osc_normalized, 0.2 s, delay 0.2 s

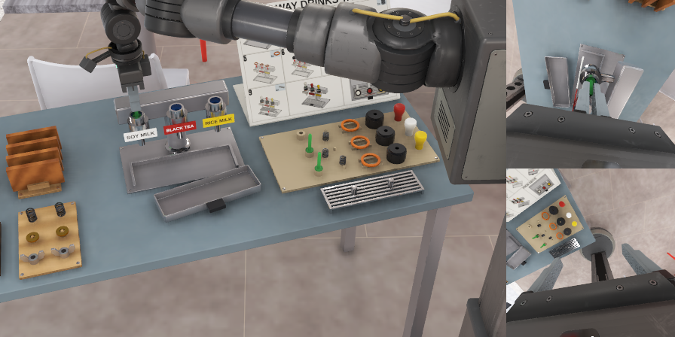R 457 -7 447, 0 0 -100, 0 -100 0, 110. L 397 755 211, 1 0 -100, 97 26 1, 7. Base. Camera -840 465 1131, 74 2 -67, 0 -100 -3

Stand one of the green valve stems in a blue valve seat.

[0.000, 0.000, 0.000, 0.000, 0.000, 0.000, -1.00, 0.000, 0.000, 0.000, 0.000, 0.000, 0.000, 0.61, 0.000, 0.000, 0.000]
